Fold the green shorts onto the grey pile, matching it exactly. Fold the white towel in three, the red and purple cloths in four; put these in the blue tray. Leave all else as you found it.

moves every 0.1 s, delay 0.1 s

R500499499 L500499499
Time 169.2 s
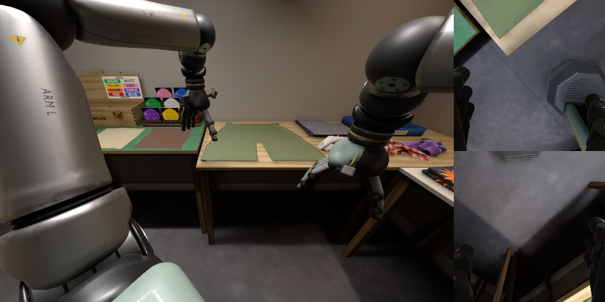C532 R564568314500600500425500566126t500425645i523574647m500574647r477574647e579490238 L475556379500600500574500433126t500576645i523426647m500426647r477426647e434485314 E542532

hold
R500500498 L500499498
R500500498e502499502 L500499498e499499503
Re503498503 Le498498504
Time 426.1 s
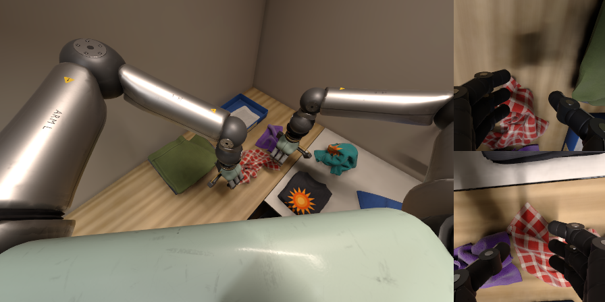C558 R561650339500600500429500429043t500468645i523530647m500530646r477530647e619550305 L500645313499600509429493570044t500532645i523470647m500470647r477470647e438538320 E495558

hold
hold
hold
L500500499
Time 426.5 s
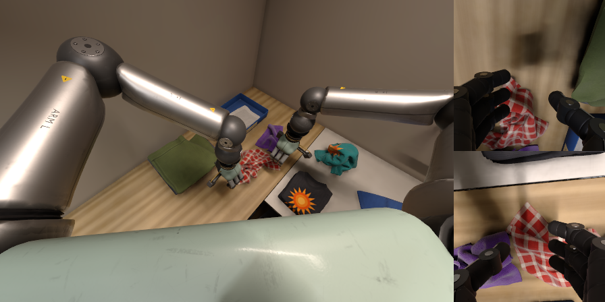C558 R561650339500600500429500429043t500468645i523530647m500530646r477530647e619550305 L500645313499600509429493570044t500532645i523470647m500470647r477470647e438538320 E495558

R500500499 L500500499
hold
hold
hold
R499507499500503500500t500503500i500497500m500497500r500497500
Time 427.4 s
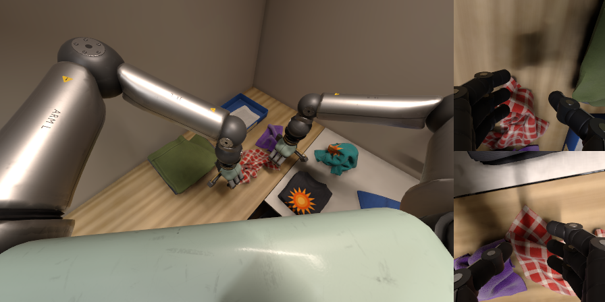C558 R561658339499600500422499437039t500471645i523528647m500528646r477528647e618554305 L500645313499600509429493570044t500532645i523470647m500470647r477470647e438538320 E495558

R498518498499509501500t500501500
R498518499500509500500t500499500
R499518499500508500500t500500499
R500519498500508501500
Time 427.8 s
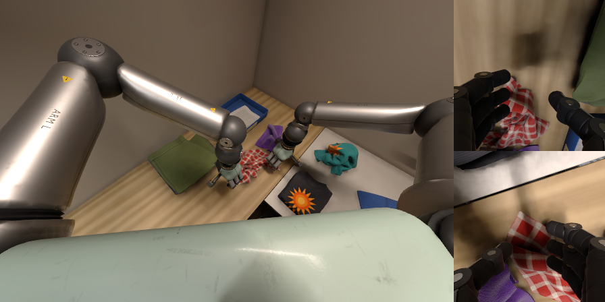C558 R561667339498600498415498448038t500471645i523527646m500527646r477527647e616559306 L500645313499600509429493570044t500532645i523470647m500470647r477470647e438538320 E495558

R499517499500508501500e496507502
R499510499
hold
hold
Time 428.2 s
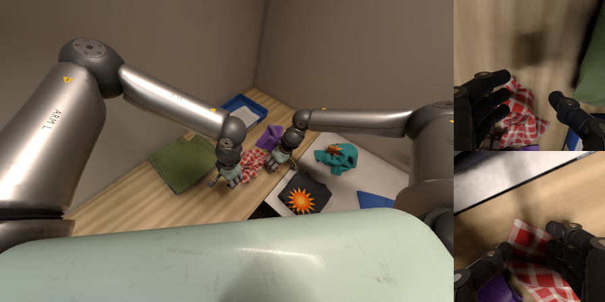C558 R561673339497600498411497454038t500471644i523527646m500527646r477527647e615561307 L500646313499600509429493570044t500532645i523470647m500470647r477470647e438539320 E495558

Rt500500501
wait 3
R499501499
R499502499
R499502498
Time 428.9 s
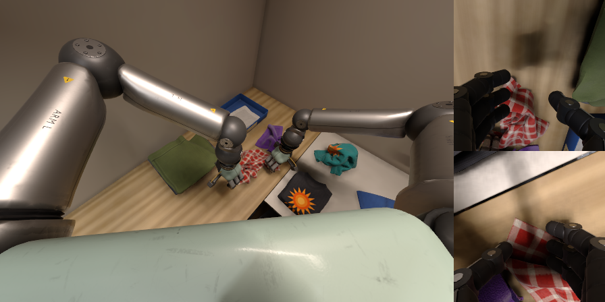C558 R561673339497600498411497454038t500471645i523527646m500527646r477527647e615562307 L500646313499600509429493570044t500532645i523470647m500470647r477470647e438539320 E495558

R500502499
R500502499
R499503499
Rt500499500
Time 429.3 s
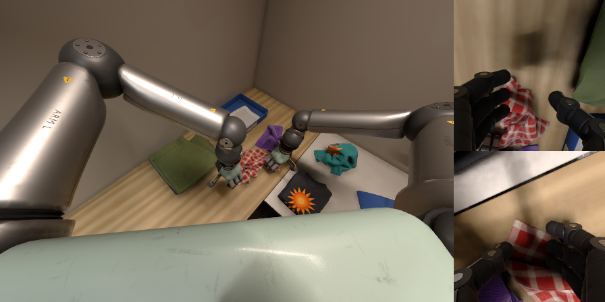C558 R561674339497600499411497454038t500472645i523527646m500527646r477527647e615562307 L500646313499600509429493570044t500532645i523470647m500470647r477470647e438539320 E495558

R499502498
hold
R500501499
hold
hold
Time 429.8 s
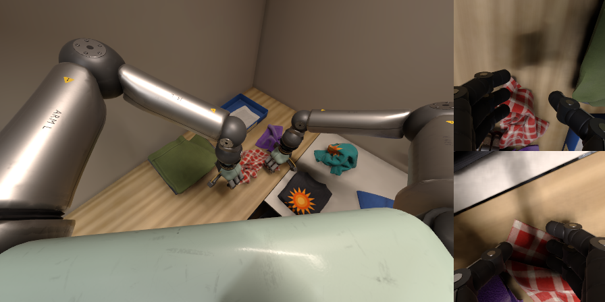C558 R561674339498600499411497454038t500472645i523527646m500527646r477527647e615562307 L500646313499600509429493570044t500532645i523470647m500470647r477470647e438539320 E495558

Rt500503500i500497500m500497500r500497500
R499502499t500504500i500495500m500495500r500495500
hold
R499502498t500504500i500495500m500495500r500495500
Rt500504500i500495500m500495500r500495500
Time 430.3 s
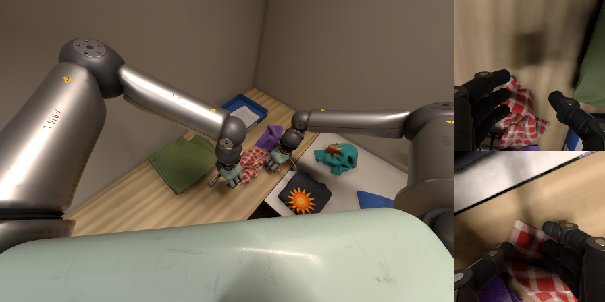C558 R561674340498600499411498454031t500474644i523523646m500522646r477522647e615562307 L500646313499600509429493570044t500532645i523470647m500470647r477470647e438539320 E495558

Ri500495500r500495500
R499501498t500504500i500495500m500495500r500495500
Ri500495500m500495500r500495500
R499502498t500504501i500495500r500495500
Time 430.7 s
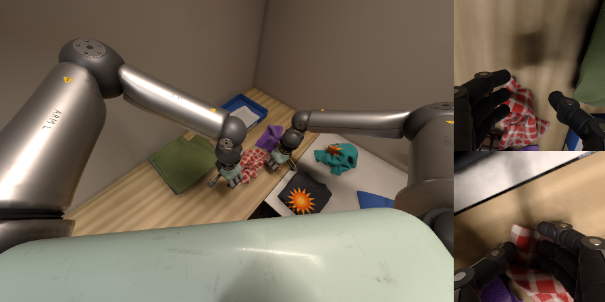C558 R561674339498600499411497454022t500477644i523517647m500517646r477517647e615562307 L500646313499600509429493570044t500532645i523470647m500470647r477470647e438539320 E495558

Ri500495500m500495500r500495500
Rt500503501i500495500m500495500r500495500
Rt500504500i500495500m500495500r500495500
Rt500505500i500495500m500495500r500495500
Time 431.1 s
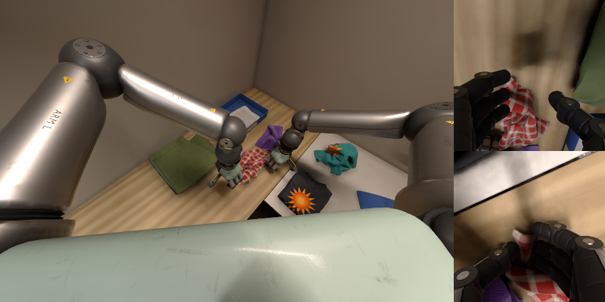C558 R561674340498600499411498454014t500480645i523511647m500512647r477511647e615562307 L500646313499600509429493570044t500532645i523470647m500470647r477470647e438539320 E495558

R499502498i500495500m500495500r500495500
Rt500504500i500495500m500495500r500495500
Rt500504500i500495500m500495500r500495500
Rt500504501i500495500m500495500r500495500
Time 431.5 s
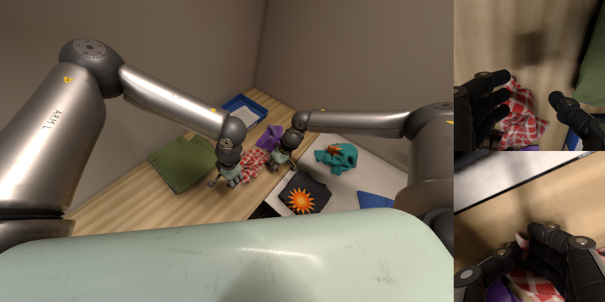C558 R561674339497600499411497454004t500485644i523506647m500506647r477506647e615562307 L500646313499600509429493570044t500532645i523470647m500470647r477470647e438539320 E495558

Rt500504501i500495500m500495500r500494500
Rt500504501i500496500m500494500
Rt500504499i500497499m500496499r500497499
Rt500515493i500492496m500490495r500492496
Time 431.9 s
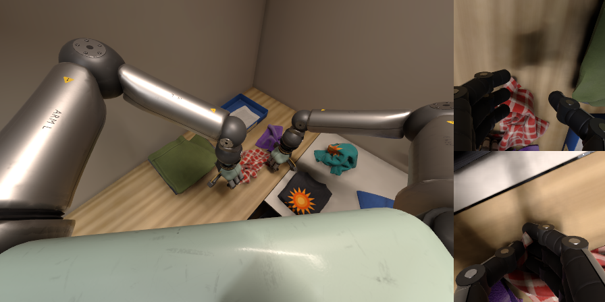C558 R561673340497600499411497454001t500486646i523501647m500505648r477501647e615562307 L500646313499600509429493570044t500532645i523470647m500470647r477470647e438539320 E495558

R500502498t500525486i500487493m500484492r500487493
Rt500528484i500487493m500482491r500486493
hold
R500502498t500526485i500496498r500493496
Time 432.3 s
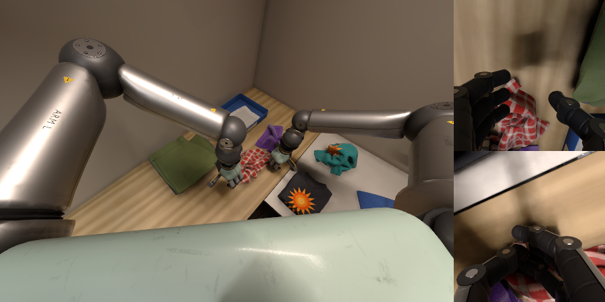C558 R561674339497600499411497454000t500489644i523488640m500507648r477492643e615562307 L500646313499600509429493570044t500532645i523470647m500470647r477470647e438539320 E495558

Ri500499500
hold
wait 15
R498494499500499499500
R496488498500497499500
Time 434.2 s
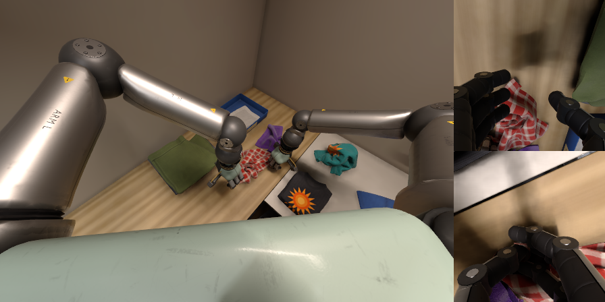C558 R561673339497600498412497454000t500491644i523488640m500509648r477490641e615562307 L500646313499600509429493570044t500532645i523470647m500470647r477470647e438539320 E495558

R494484499501497499500
R495483499501497499500t500519488
R494482500501496499500t500515491
R495482499500496499500
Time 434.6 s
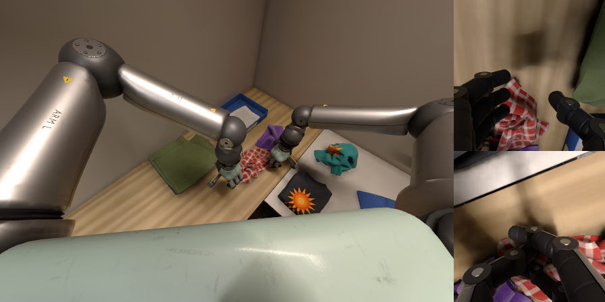C558 R559666339499600500414499449000t500499639i523488640m500511650r477487640e615559307 L500646313499600509429493570044t500532645i523470647m500470647r477470647e438539320 E495558

R495482499500496499500
R495483500500497499500
R494483499500497499500m500475488
R495484499500497500500
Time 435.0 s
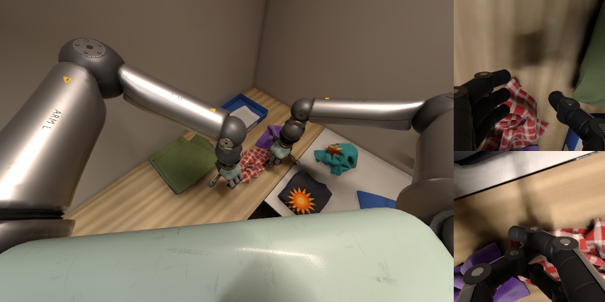C558 R557659339500600500417500444000t500499640i523488640m500512650r477487640e615555308 L500646313499600509429493570044t500532645i523470647m500470647r477470647e438539320 E495558

R497490499500498500500
R499496499
hold
hold
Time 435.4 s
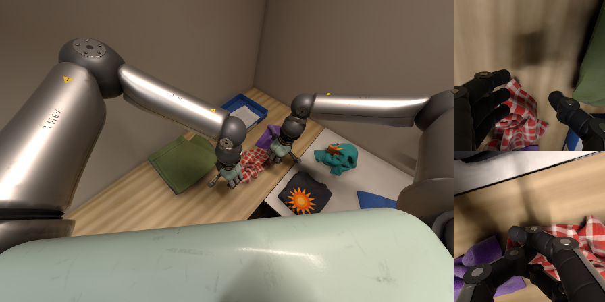C558 R556656339500600500418500443000t500499640i523488640m500512650r477487640e615554308 L500646313499600509429493570044t500532645i523470647m500470647r477470647e438539320 E495558

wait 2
R493487500503496500500 L495497501501501498500
R488474500506491500500 L490495504503502496500
R486468500507490499500e500482502 L487494505504502496500
R485468500507490500500e498482503 L487493504503502496500
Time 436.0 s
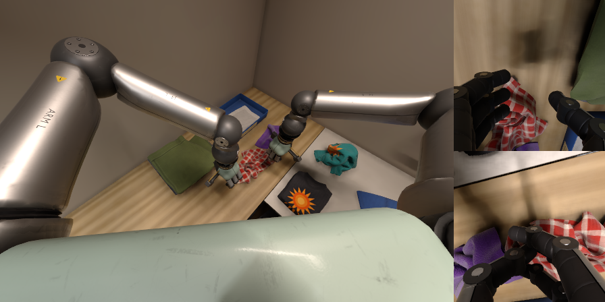C558 R553649339499600505423503436000t500500640i523488640m500512650r477487640e615550308 L497645314503599512430494571044t500532645i523470647m500470647r477470647e432538319 E495558

R486469501507490500500e496478503 L488493504503502495500
R487470502506490500500e495477503 L489494505503502495500
R486470501506490500500e496477502 L489494504503502495500
R487470500506490500500e495475501 L488494504503502495500
